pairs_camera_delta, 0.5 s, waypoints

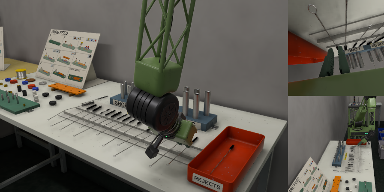R 121 138 784, 42 47 77, -81 -19 56, 14. Base. Camera 1206, -1 -94 -33

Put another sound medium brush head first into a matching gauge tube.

position x=+0 y=+21 z=+8 grip=-14 | base forward=+0 left=+0 turn_left=+0.0
